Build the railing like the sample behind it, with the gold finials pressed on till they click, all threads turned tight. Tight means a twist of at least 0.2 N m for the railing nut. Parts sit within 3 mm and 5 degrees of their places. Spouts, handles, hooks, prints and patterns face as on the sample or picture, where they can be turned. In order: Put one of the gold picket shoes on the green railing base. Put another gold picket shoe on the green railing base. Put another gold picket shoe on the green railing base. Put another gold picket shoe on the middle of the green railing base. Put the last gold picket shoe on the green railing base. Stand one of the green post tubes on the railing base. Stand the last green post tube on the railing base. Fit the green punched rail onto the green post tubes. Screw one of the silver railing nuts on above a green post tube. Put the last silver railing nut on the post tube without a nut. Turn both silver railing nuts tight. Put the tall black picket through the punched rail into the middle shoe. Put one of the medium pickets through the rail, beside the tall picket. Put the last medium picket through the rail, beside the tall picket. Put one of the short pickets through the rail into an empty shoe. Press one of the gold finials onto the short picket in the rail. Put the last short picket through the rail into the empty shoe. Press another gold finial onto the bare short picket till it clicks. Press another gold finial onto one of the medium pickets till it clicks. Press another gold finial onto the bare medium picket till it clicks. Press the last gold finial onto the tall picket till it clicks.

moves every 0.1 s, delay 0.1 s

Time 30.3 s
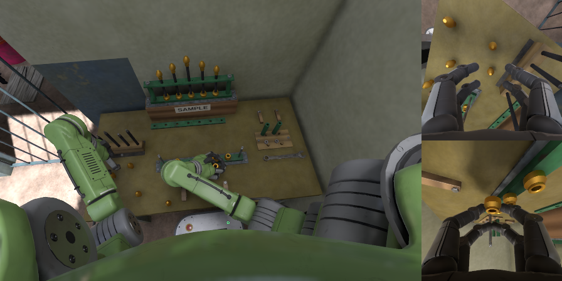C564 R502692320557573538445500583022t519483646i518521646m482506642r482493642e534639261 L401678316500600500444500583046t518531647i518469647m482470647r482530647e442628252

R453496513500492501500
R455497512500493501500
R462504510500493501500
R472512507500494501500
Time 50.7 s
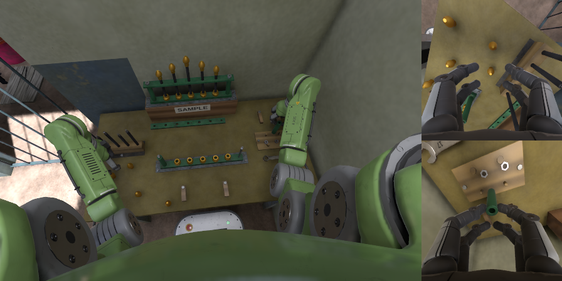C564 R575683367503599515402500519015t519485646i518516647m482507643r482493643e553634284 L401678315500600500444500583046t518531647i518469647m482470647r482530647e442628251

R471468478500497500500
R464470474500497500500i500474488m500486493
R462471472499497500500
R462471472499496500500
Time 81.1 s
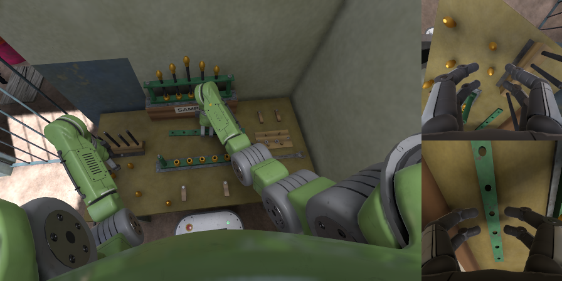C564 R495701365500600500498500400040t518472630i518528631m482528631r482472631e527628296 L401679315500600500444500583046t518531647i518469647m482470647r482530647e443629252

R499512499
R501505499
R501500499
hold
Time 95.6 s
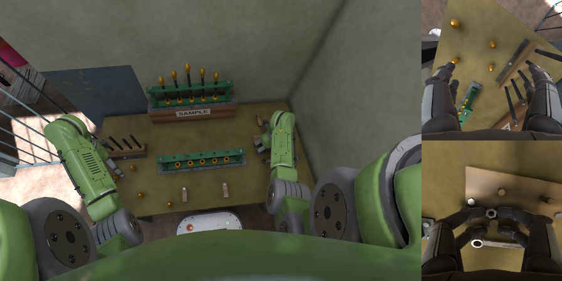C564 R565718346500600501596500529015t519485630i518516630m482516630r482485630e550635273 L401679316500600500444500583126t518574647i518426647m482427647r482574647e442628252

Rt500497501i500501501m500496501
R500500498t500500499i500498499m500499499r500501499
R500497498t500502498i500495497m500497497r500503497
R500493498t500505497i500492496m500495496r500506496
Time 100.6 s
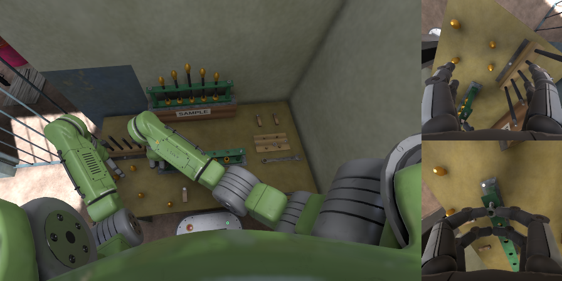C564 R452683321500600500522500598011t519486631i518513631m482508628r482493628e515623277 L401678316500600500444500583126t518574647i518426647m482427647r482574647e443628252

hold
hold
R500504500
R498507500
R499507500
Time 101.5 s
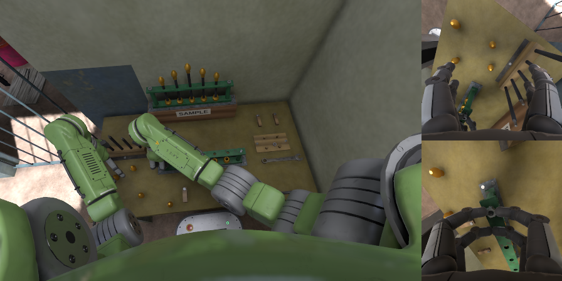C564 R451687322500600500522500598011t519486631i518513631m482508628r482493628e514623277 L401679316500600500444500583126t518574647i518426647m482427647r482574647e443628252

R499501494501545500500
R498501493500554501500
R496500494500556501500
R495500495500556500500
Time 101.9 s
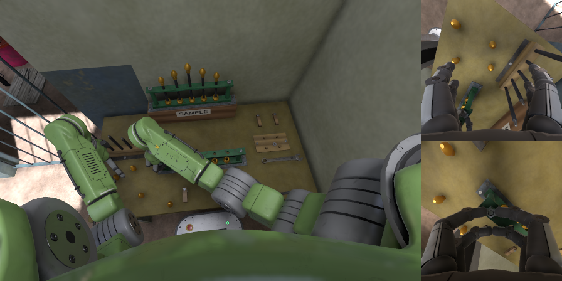C564 R450688320500600501571500571011t519486631i518513630m482508628r482493628e514625276 L401678316500600500444500583126t518574647i518426647m482427647r482574647e443628252

R494500497500556500500
R494500498500557500500
R493500500500557500500
R494500501500556500500
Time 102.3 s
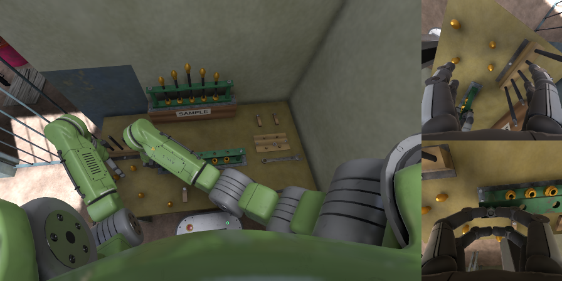C564 R447688319501600501600500493011t519486631i518513630m482508628r482493628e512627276 L401678316500600500444500583126t518574647i518426647m482427647r482574647e443628252

R495500503500556500500
R495500504500556500500
R496500505500556501500
R498500506500556501500
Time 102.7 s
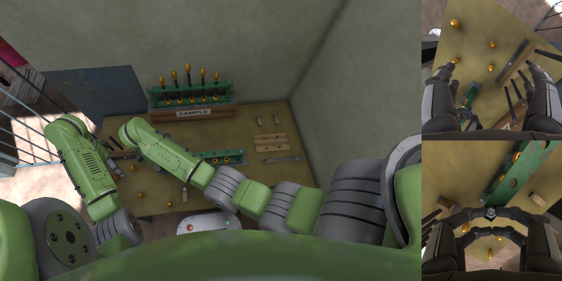C564 R444689320501600500560499420011t519486631i518513630m482508628r482493628e509626278 L401678316500600500444500583126t518574647i518426647m482427647r482574647e443628252

R500499507500556500500
R501499507500556500500
R502500507500556500500
R504500506500556500500
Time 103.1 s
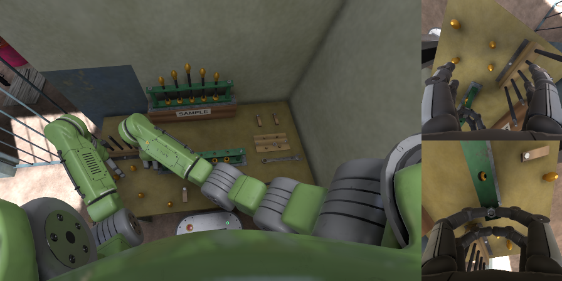C564 R444688323501600499479499402011t519486631i518513630m482508628r482493628e508626280 L401678316500600500444500583126t518574647i518426647m482427647r482574647e443628252

R506500506500556500500
R507500505501556501500
R508500503501556500500
R508500501500556500500
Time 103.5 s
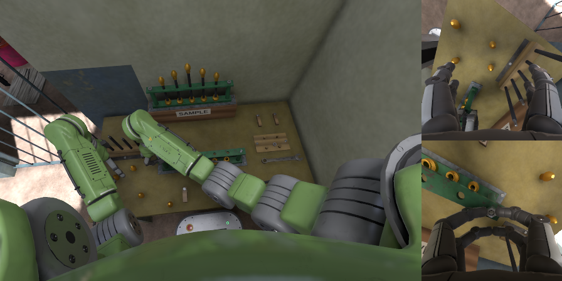C564 R445689326500600499412499452011t519486631i518513630m482508628r482493628e509628281 L401678316500600500444500583126t518574647i518426647m482427647r482574647e443628252

R508500500500556500500
R509500499500556500500
R508500497500557500500
R507500495500556500500
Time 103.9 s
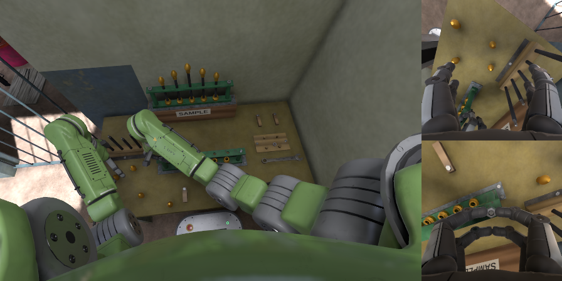C564 R449689326499600500406500534011t519486631i518513630m482508628r482493628e511630280 L401678316500600500444500583126t518574647i518426647m482427647r482574647e443628252

R507500495500552500500
R504500496500532500500
R502500498500512500500
Rt500505496i501493497m500498499r500502499
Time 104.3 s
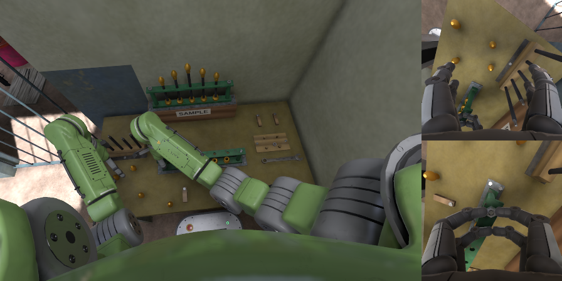C564 R451689324499600500450500587011t519486631i518513630m482508628r482493628e513632279 L401678316500600500444500583126t518574647i518426647m482427647r482574647e443628252

hold
Rt500504498i501495499m500499500r500501500 L502499499500499500500t500497500i500503500m500502500r500497500
R501499500t500501500i500498500 L509499500500493500500t500491500i500508500m500508500r500492500
Rt500499501i500501500m500501500r500499500 L516500501500486500500t500488500i500511500m500511500r500488500
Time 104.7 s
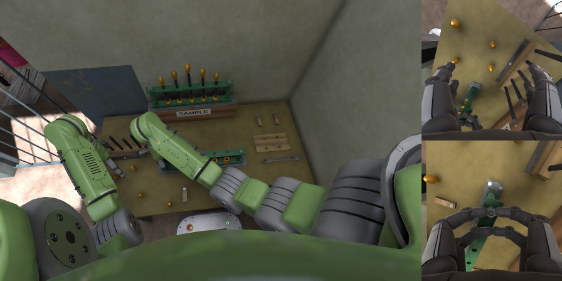C564 R451689324499600500452500588011t519486630i518513630m482507628r482494628e513632279 L401678316500600500443500582126t518573647i518427647m482427647r482573647e443628252

R502498500t500499500m500502500r500498500 L519500501500476500500t500490500i500511500m500510500r500489500
R502496500500499500500t500498500i500502500m500503500r500497500 L518500501500468500500t500493499i500511499m500510499r500489499
R502487500500497500500t500498500i500502500m500503500r500497500 L517500501500465500500t500494500i500511500m500510500r500489500
R505479500500493500500t500495500i500506500m500507501r500492501 L517499501500465500500t500495500i500511500m500510500r500488500
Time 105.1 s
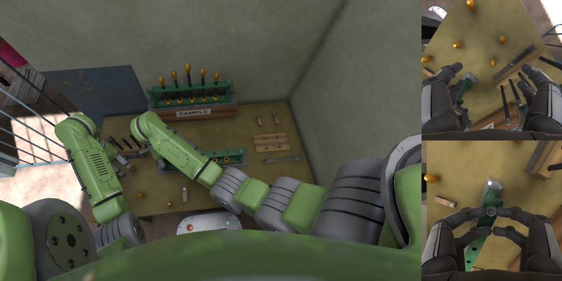C564 R451688325499600500452500588015t519484631i518515631m482509628r482492628e513632279 L408679316500600500419500558102t518560647i518442647m482441647r482558647e445630250

R517480502500482500500i500505500m500508502r500491502 L517499501500465500500t500494500i500512499m500511500r500488498
R530485504500472500500i500503500m500507502r500492502 L517500501500464500500t500493500i500511495m500510498r500488494
R537493505500467500500 L518500501500464500500t500492500i500512489m500511493r500487488
R540500506500465499500m500503501r500497501 L518500501500465500500t500491499i500513486m500512487r500488487
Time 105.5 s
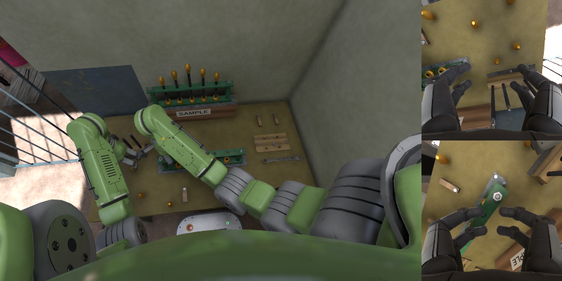C564 R458680326499600500431499572024t519480631i518520631m482517630r482483630e518632278 L415679317500600500400500508079t518552647i518457645m482454647r482542644e446632248

R540502507500465499500 L517500501500465500500t500491495i500511489m500511486r500489490
R540502507500465500500t499501500 L517500501500464500500t500491491i500510494m500510490r500490495
R540503506500465500500 L516500501500464500500t500491488i500509498m500510496r500491498
R540503506500465499500 L516500501501465499500t500489489i500505500m500506499r500495500
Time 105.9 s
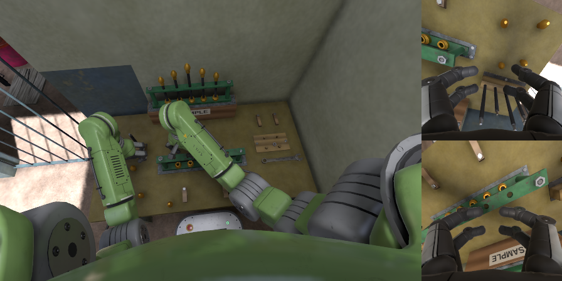C564 R475680329499600499404499527024t519479631i518520631m482520630r482481631e527634274 L422679318499600499411499455052t518540642i518472631m482470632r482527631e447635247

R540502506501464499500 L517500501501465499500t500490493i500504500m500505500r500497500
R540502506501465499500 L517499501500464500500t500492497m500504500
R540503507500465499500 L517499501500464500500t500493499
R539503507500465499500 L517500501500465500500t500500499i500504499m500504499r500497499
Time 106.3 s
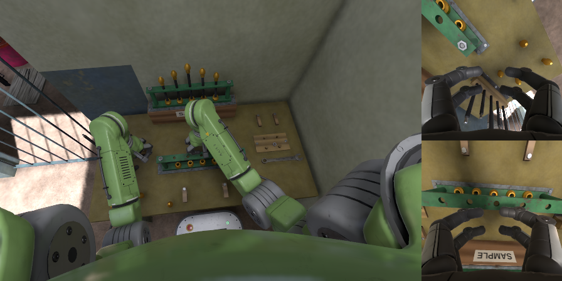C564 R495682332499600499405499468024t518480631i518520631m482520630r482480631e537635269 L430679319500600500453500412032t518526631i518478631m482478631r482522631e447637246

R539502506500465499500 L516500501500465500500t500499498i500508497m500508497r500492497
R539502506500465499500 L516500501500465500500t500499500i500500499m500501500r500499500
R540502506500465500500 L516500501500464499500t500496501i500497501m500497501r500503501
R540502507501465500500 L516502501500465499500
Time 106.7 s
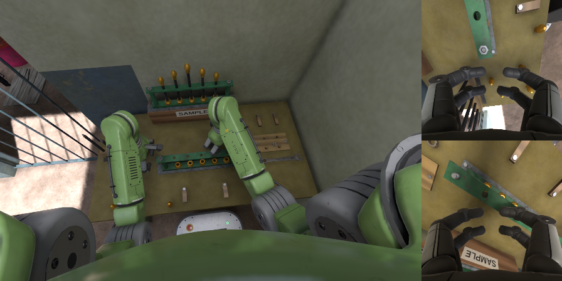C564 R510683335500600499430499429024t518480631i518520631m482520630r482480631e541634266 L436680319499600500498500400025t518524629i518483629m482483629r482517629e447639246

R539502507501465499500 L515507501500469500500
R539502506501465499500 L513512500500474500500
R540503506500464499500 L508517500501484500500
R539502506500465499500 L502518500
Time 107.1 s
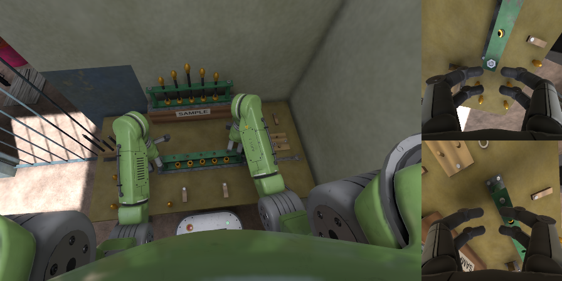C564 R527684338500600499476499403024t518480631i518520631m482520630r482480631e544632264 L443683320500600499544499410026t518521631i518479630m482479630r482521630e447641246

R538502506500465499500 L500512499
R539502507501465499500
R539502507501465500500
R539502506500465500500
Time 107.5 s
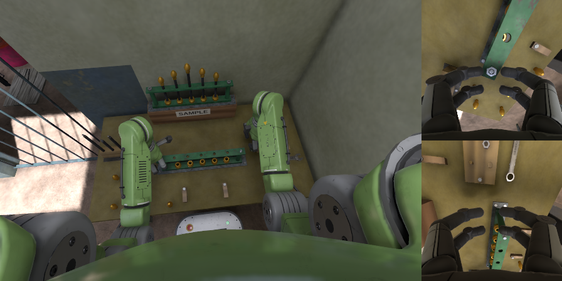C564 R545685341500600499529499404024t518480631i518520631m482520630r482480631e545630265 L443688320500600500548500412026t518521631i518479630m482479630r482521630e447642245

R539504506500465499500
R538507507501465499500
R536513506501465499500
R533518505501465499500
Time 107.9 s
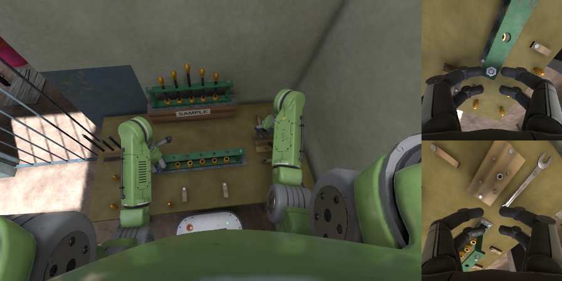C564 R562688345500600500573500432024t518480631i518520631m482520630r482480631e548628269 L443688320500600500548500412026t518521631i518479630m482479630r482521630e447642245

R528525504500465500500
R522530503500465500500
R514534502501465499500
R508536500501468499500
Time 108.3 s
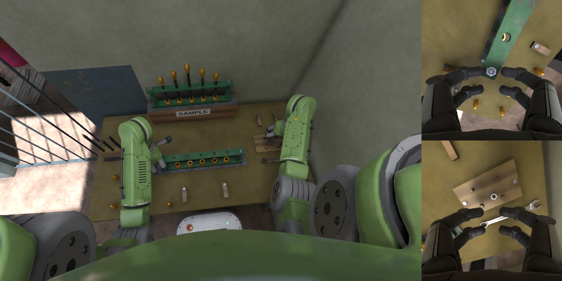C564 R575698347500600499598500479024t518480631i518520631m482520630r482480631e552629274 L443688320500600500548500412026t518521631i518479630m482479630r482521630e447642245

R504529499501480500500
R501520499501492500500
R499511499
R499505499
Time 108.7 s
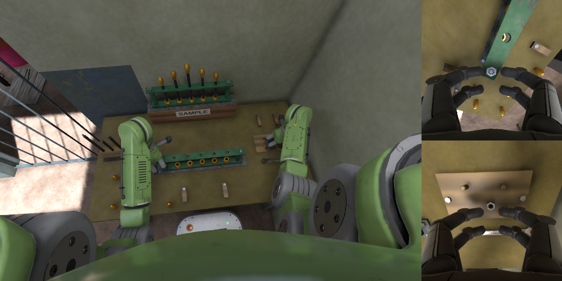C564 R577711347500600500599500511024t518480631i518520631m482520630r482480631e553631276 L443688320500600500548500412026t518521631i518479630m482479630r482521630e447642245

hold
hold
hold
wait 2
R498500499
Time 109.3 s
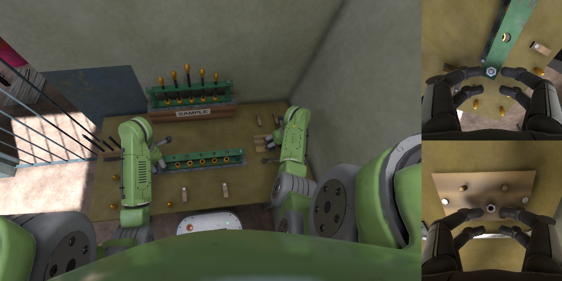C564 R577713347500600500599500511024t518480631i518520631m482520630r482480631e553631276 L443688320500600500548500412026t518521631i518479630m482479630r482521630e447642245

hold
hold
hold
R499505499
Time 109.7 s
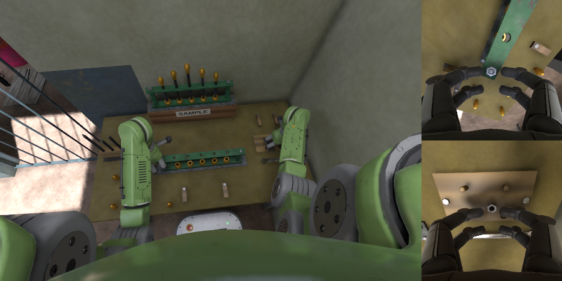C564 R577713347500600500599500511024t518480631i518520631m482520630r482480631e553631276 L443688320500600500548500412026t518521631i518479630m482479630r482521630e447642245

R499511499500501500500
R499510499
R500507499
R500504499
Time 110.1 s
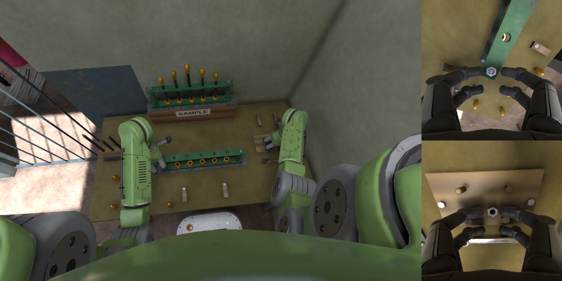C564 R576717347500600500600500510024t518480631i518520631m482520630r482480631e553632277 L443688320500600500548500412026t518521631i518479630m482479630r482521630e447642245

R500502499
hold
hold
hold
R500501499t501505500i500495500m500495500r500505500 L499501500500501499500t500495500i500505500m500505500r500495500
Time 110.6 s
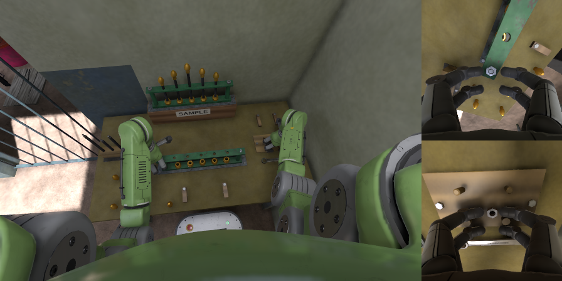C564 R577718347500600500600500510024t518480631i518520631m482520630r482481630e553632277 L443688320500600500548500412026t518521631i518479630m482479630r482521630e447642245

R501502498 L498501500500502499500i500510500m500510500r500489500
Rt500504500i500495500m500495500r500505500 Lt500496500i500505500m500507500r500493500
Rt500503500i500495500m500495500r500505500 L499500499500502500500t500497500i500505500m500505500r500495500
R500501498t500499500i500500501 L499501500500509500500i500501500m500503500r500497500
